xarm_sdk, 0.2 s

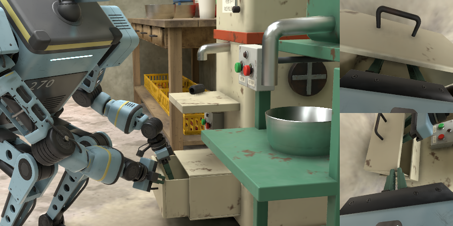R 324 331 230, 4 89 -45, 2 45 89, 7. L 240 501 187, 23 22 -95, -70 71 0, 60. Camera 1342 -1026 827, -57 80 -20, 82 58 -2
right.set_servo_cartesian([323.8, 331.4, 230.1, 116.7, 0.0, 177.5])
right.set_gripper_position(55)
left.set_servo_cartesian([240.5, 501.4, 187.1, -180.0, 18.5, -135.5])
left.set_gripper_position(463)

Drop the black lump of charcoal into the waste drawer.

right.set_servo_cartesian([323.2, 331.3, 224.1, 117.7, -0.1, 177.6])
right.set_gripper_position(53)
left.set_servo_cartesian([237.1, 498.9, 228.1, -179.7, 18.1, -135.9])
left.set_gripper_position(772)
